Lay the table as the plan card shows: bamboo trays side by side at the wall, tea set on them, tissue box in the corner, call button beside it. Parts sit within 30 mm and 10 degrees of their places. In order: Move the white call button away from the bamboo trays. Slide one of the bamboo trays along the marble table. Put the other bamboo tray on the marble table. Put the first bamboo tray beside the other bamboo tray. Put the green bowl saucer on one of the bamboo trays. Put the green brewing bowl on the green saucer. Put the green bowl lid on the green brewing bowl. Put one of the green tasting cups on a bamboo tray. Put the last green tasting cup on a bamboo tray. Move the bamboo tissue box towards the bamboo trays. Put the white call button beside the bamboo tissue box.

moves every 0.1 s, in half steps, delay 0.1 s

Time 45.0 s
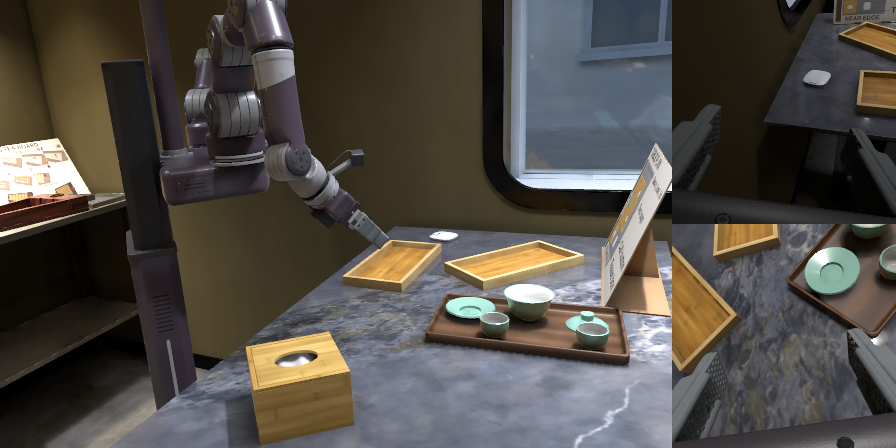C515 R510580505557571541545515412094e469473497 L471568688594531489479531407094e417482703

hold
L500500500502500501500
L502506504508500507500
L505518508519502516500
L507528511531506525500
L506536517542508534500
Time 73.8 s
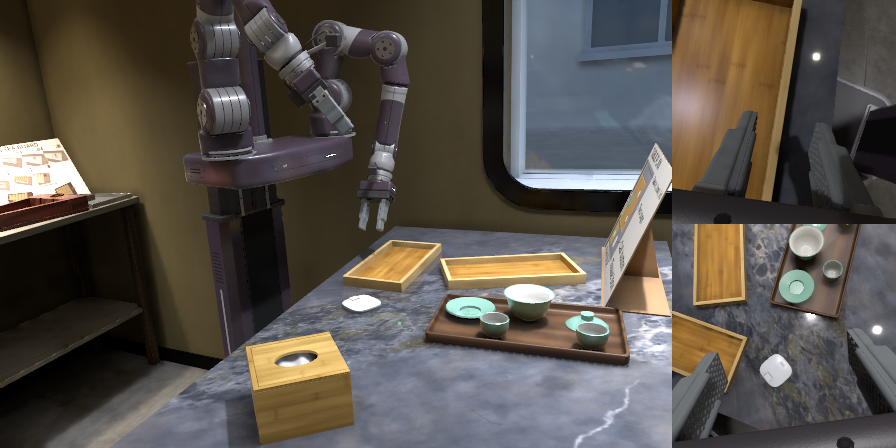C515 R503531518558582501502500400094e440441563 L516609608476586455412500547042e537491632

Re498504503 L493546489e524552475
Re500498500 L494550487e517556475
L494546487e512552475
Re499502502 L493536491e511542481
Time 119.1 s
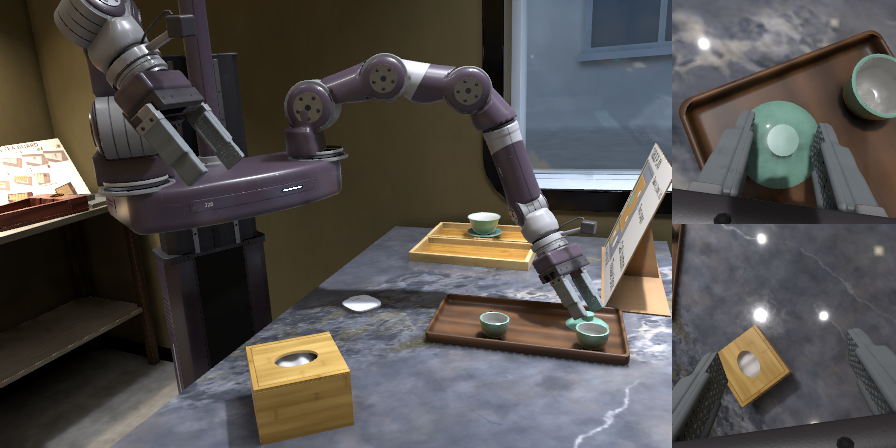C515 R462531413556582486476500403094e413441473 L614624490534579449417500444045e564517526

L497496501500500500472
hold
hold
hold
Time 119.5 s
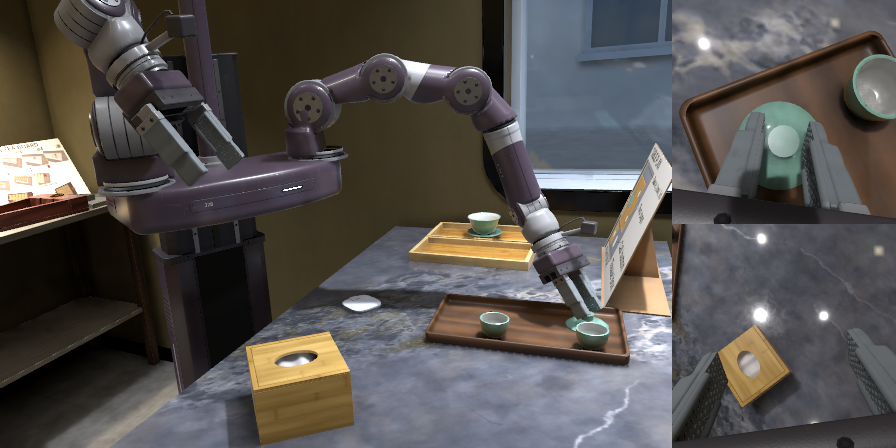C515 R462531413556582486476500403094e413441473 L614624490534579449417499444023e564516526

hold
hold
L498496499499500497490
L498494499
L497480501
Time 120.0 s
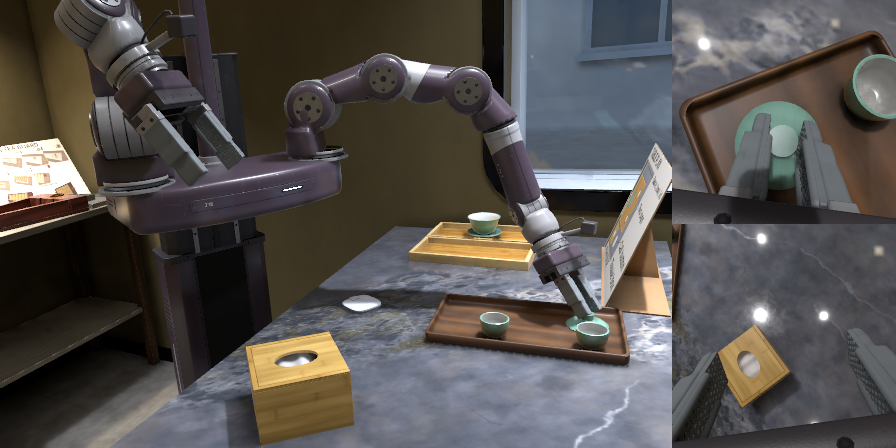C515 R462531413556582486476500403094e413441473 L614624490535578448417500444022e564516526

L496466507
L496460530500494500500
L495464560499488502500
L494474589500484500500
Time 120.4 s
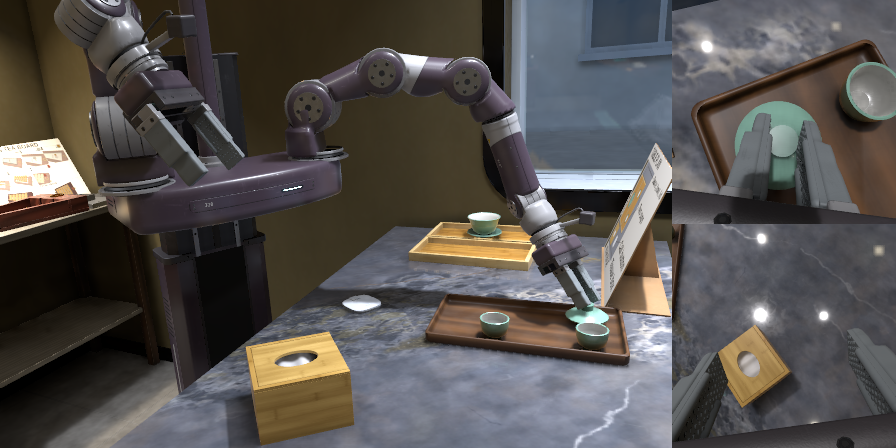C515 R462531413556582486476500403094e413441473 L614618495537578449419500442022e563509530

L491484606502480501500
Re500500500 L491488613502478501500e500478567
L492486616500478500500
L490488615500476500500
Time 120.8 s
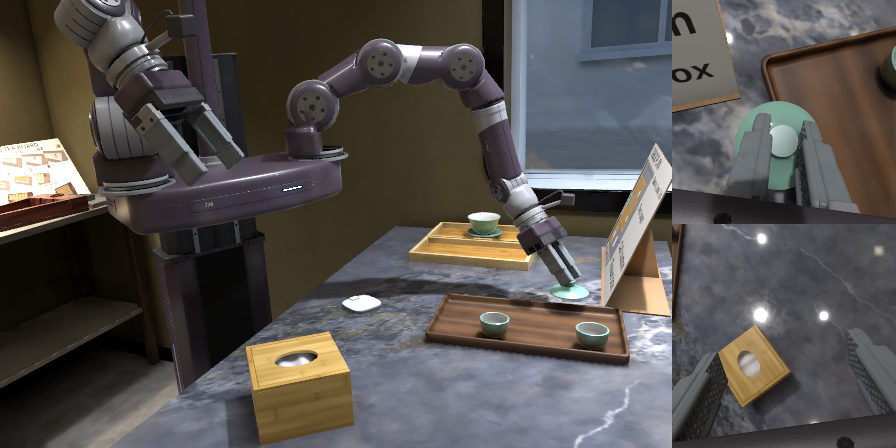C515 R462531414556582486476500403094e413441473 L613614517543578455428500431022e563504544

L492486616500476500500
L490488615500478500500
L490488615502478501500
L489488617502476501500
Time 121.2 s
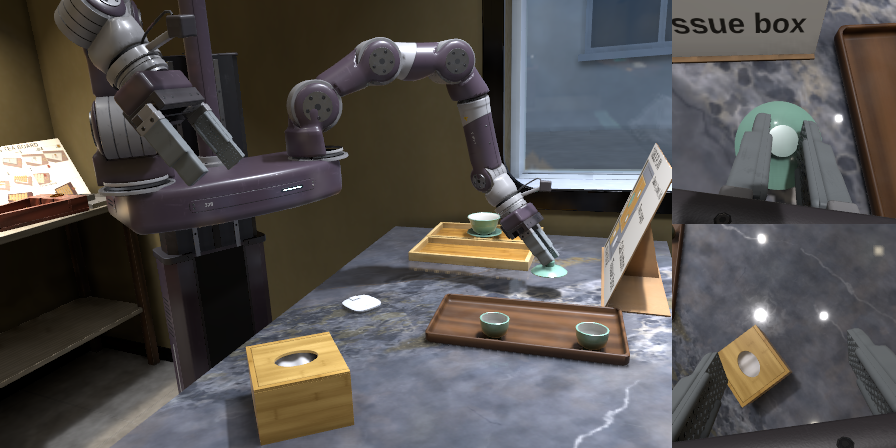C515 R462531414556582486476500403094e413441473 L612612541550578462440499420022e559501559

L491486618500476500500
L492486616500478500500
L492486616503478499500
L490486615503476499500
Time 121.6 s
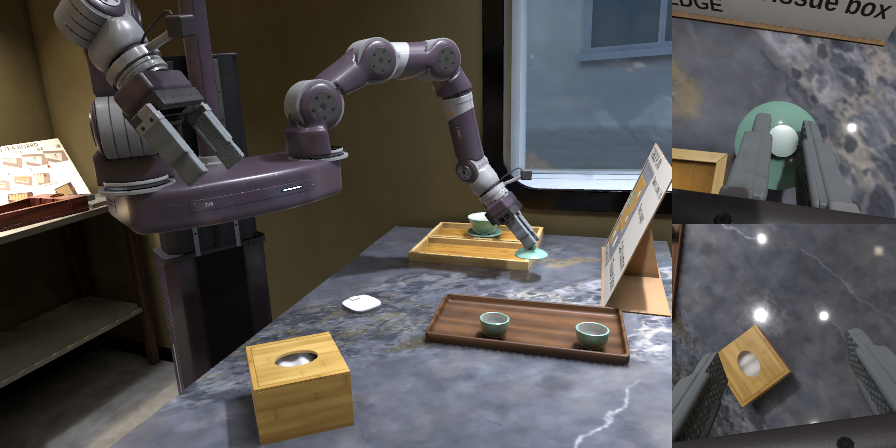C515 R462531414556582486476500403094e413441473 L610610566555578471454499411022e554500573

L490486615500476500500
L492488616500478500500
L490488615502478501500
L489486617502476501500
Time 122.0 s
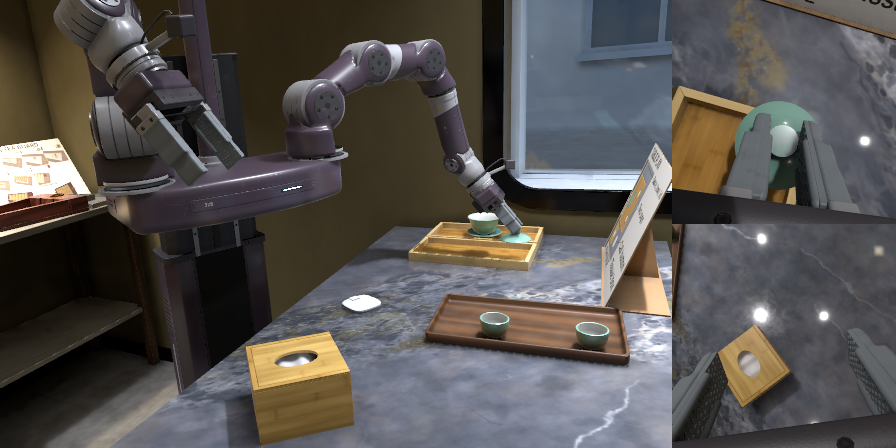C515 R462531414556582486476500403094e413441473 L609607590559578481469499405022e548500585

L489488614500476500500
L490486615500478500500
L491486613502478501500
L490486615503476499500
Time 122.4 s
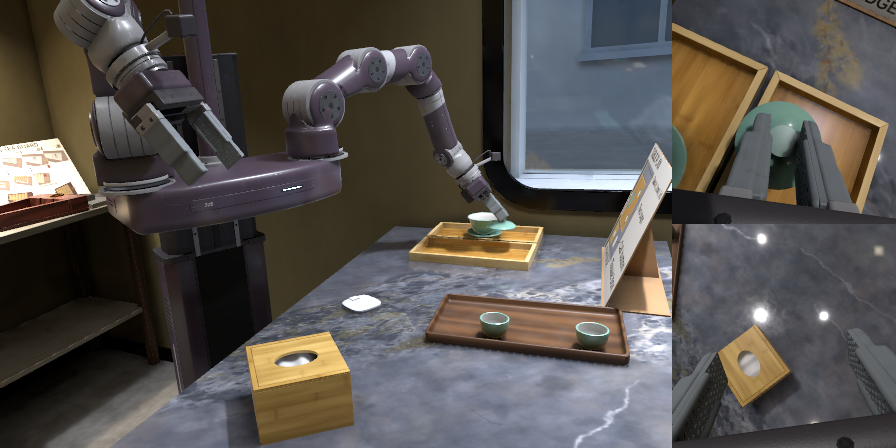C515 R462531414556582486476500403094e413441473 L607605615561579490486499401022e542503594

L491488611503478499500
L491488602500480500500
L493490586500482500500
L496492562502486501500
